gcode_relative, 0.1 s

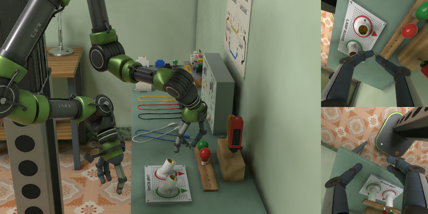R 161 -244 115, 0 0 -100, -57 82 0, 56, tips 0 -37 145, 12 36 146, -12 36 147. L 424 -72 152, -6 -5 -100, 92 39 -8, 29, tips 0 11 145, 12 -10 147, -12 -61 151. Base. Camera 227 -1395 906, 6 91 -42, 100 -6 1

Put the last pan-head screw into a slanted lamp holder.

T1 G91 G1 X-0.5 Y0.2 Z0.1 A0.0 B0.0 C0.0 S56.3
T2 G91 G1 X-16.1 Y13.1 Z-8.5 A-0.6 B0.1 C2.8 S28.3
